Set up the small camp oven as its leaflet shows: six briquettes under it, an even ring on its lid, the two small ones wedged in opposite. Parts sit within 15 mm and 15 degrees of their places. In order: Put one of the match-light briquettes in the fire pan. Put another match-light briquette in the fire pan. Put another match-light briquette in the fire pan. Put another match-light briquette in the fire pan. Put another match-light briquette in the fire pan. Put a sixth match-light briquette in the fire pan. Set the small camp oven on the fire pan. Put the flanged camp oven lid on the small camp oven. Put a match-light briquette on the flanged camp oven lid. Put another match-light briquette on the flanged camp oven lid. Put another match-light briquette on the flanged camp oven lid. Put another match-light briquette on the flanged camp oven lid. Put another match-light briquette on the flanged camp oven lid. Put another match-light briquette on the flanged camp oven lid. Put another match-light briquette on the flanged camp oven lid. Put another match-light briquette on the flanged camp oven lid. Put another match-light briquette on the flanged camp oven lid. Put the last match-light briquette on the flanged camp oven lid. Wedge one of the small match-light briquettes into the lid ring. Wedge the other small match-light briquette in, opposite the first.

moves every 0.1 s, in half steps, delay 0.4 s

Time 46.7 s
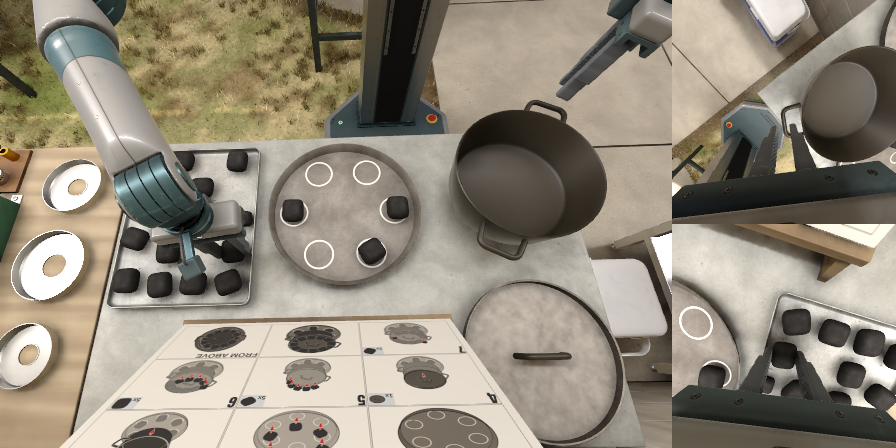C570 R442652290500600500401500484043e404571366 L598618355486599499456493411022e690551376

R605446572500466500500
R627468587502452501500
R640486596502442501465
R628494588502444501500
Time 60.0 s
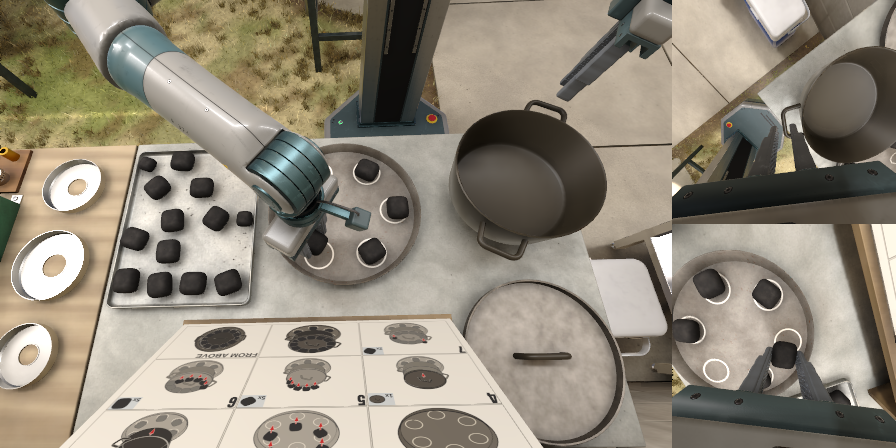C570 R484645291500600501451501413043e422564350 L599618355486599499456493411022e690550376

hold
R499500502
hold
hold
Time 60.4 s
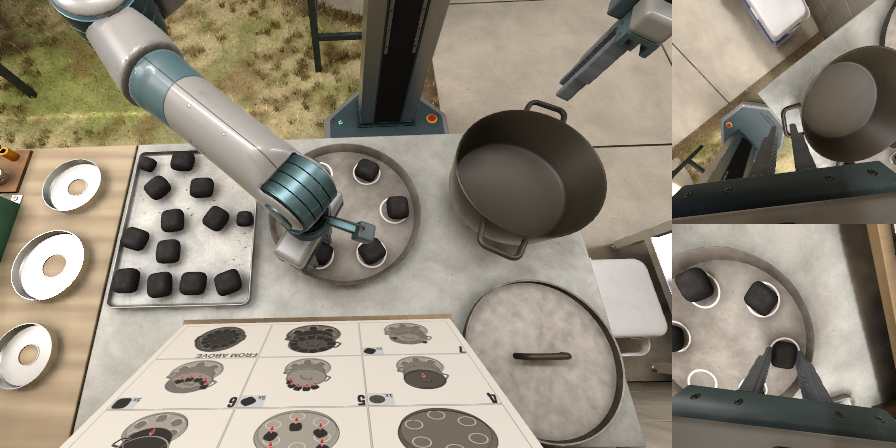C570 R485652289500600500452500412043e425569348 L598618355486599499456493411022e690550376

hold
hold
R498498504
hold
hold
R499498502
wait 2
R499498502500500500512
hold
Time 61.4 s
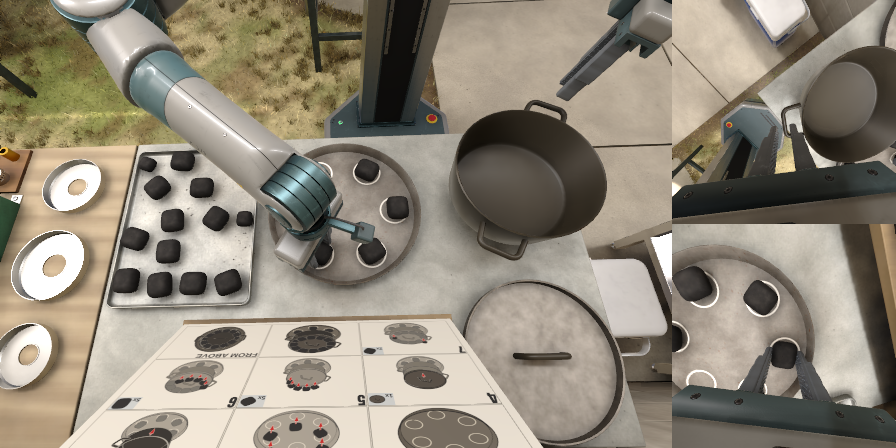C570 R485652289500600500452500412043e425569348 L598618355486599499456493411022e690550376

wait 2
R499488502e504486496
R499470502e504482496
R484448497499492502500e498474499
R457434488499478502500e484468510
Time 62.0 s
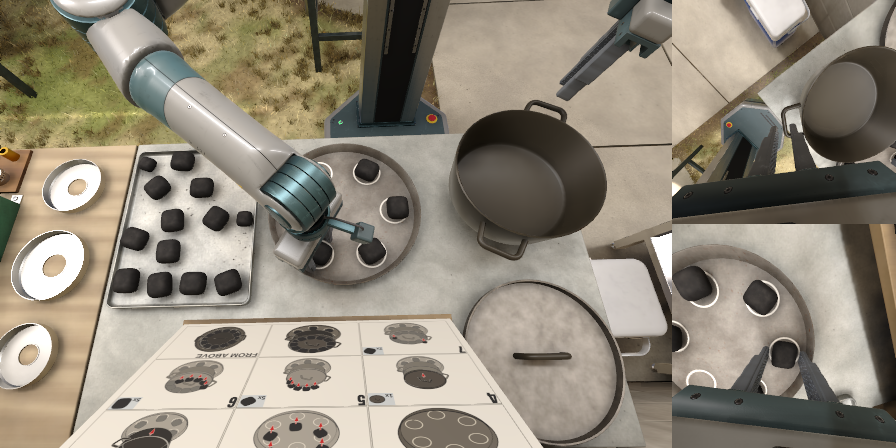C570 R485652289500600500452500412055e425569348 L598618355486599499456493411022e690550376

R423438475500458500500e473474518
R392456465500436500500e465482525
R372474457500420500500e469492523
R362488454500410500500e471498522
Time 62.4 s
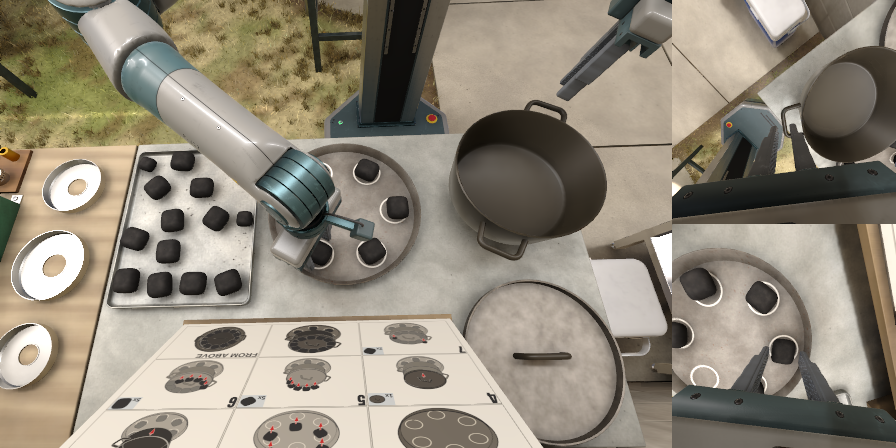C570 R484648289500600500454500411055e424567348 L598618355486599499456493411022e690550376

R362498454500410500500
R365504458499414502500
R386512464499432502500
R415520474499454502500
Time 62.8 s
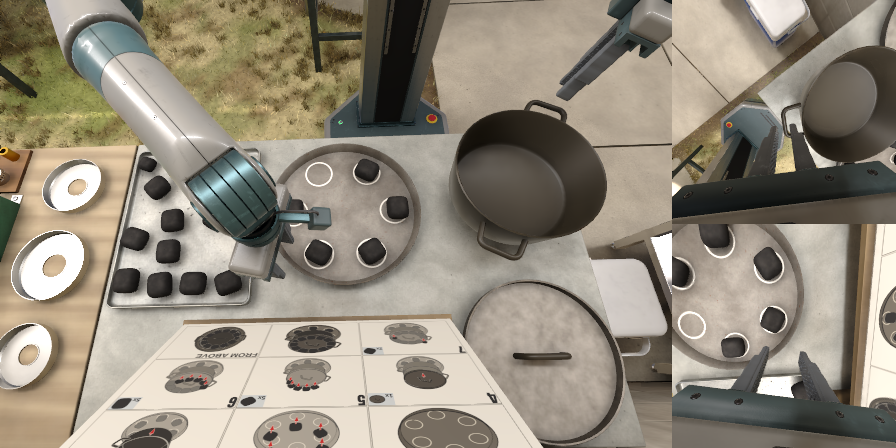C570 R467641283500600500487500401055e419563352 L598618355486599499456493411022e690550376

R445522484
hold
hold
hold
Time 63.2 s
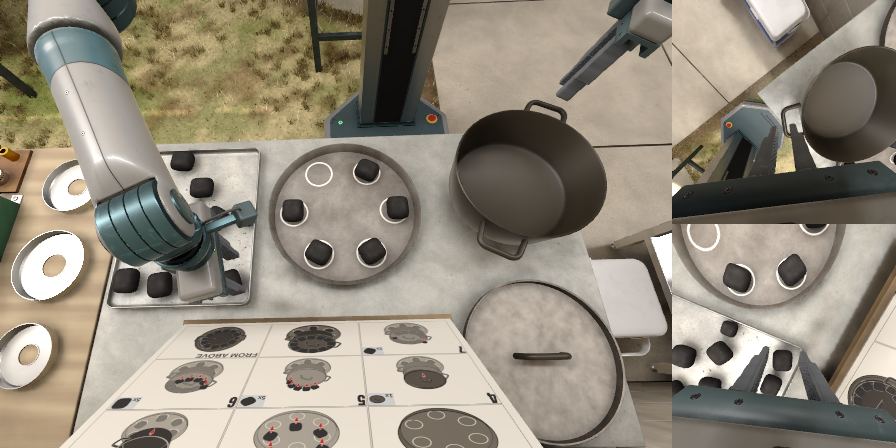C570 R446642276500600501531501405055e416564355 L598618355486599499456493411022e690550376

hold
hold
R499518502500498500500
R499536502
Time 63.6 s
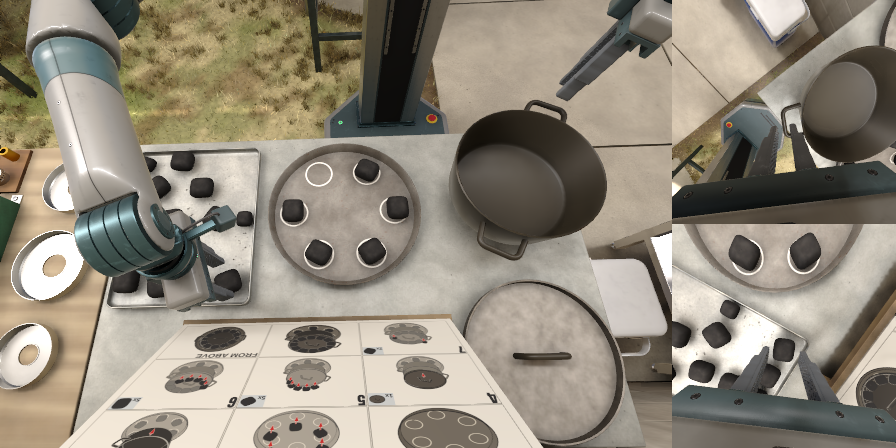C570 R441645274500600500537500407055e415566355 L598618355486599499456493411022e690550376

R501544503
R501538503
R501524503
Re507500495
hold
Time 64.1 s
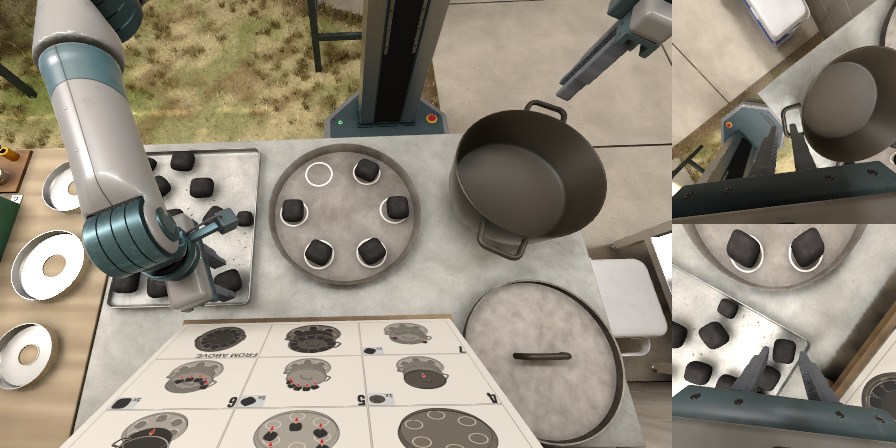C570 R441648274500600501538501407055e416567355 L598618355486599499456493411022e690550376

hold
hold
hold
R499498502498500499460
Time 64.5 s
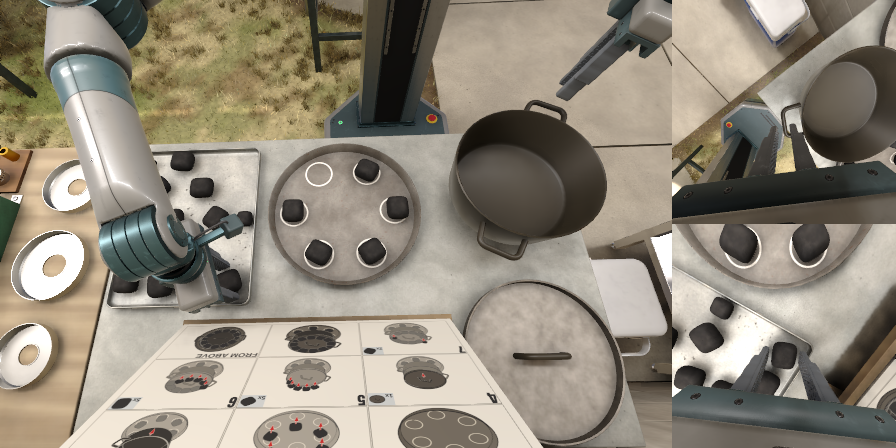C570 R441652275500600501538501408055e416569355 L598618355486599499456493411022e690550376

R499498502498500499460
R499498502500500500460
R501498503500500500490
R501498503500500500490
R501498503500500500490
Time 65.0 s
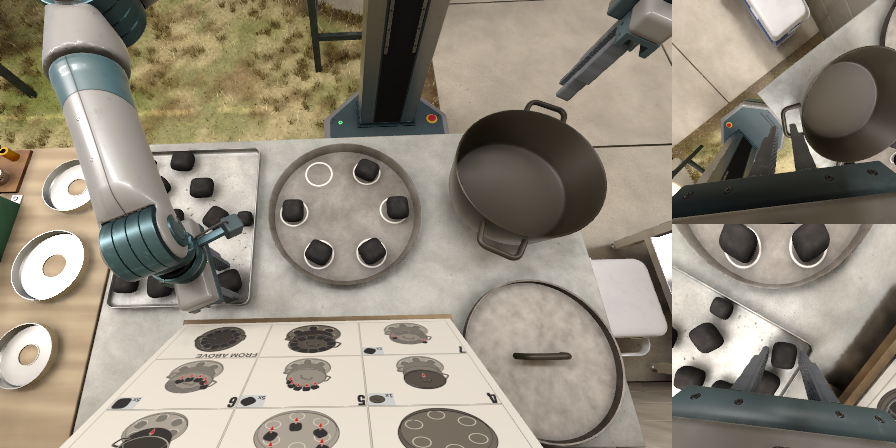C570 R441652274500600500538500408043e416569354 L598618355486599499456493411022e690550376

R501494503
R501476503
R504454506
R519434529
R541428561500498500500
